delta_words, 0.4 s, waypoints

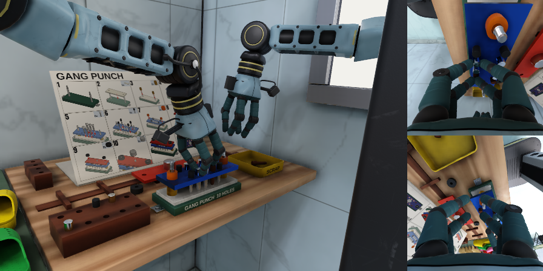R 84 155 669, -19 98 -6, 32 0 -95, 17, tips 19 -16 131, 19 17 131, -19 16 131, -19 -16 131. L 11 210 564, 27 94 23, -66 0 75, 8, tips 19 15 130, 19 -10 131, -19 -6 130, -19 5 130. Base. Camera 295, 1 25 97, 100 -3 0

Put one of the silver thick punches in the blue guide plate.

R left 6 down 1 near 4 ccw 2 tipleft 1 close 1t500500500i500500500m500500500r500501500 L left 1 up 6 near 1 tipaway 0 open 7t500504500i500497500m500497500r500503500 B500500500
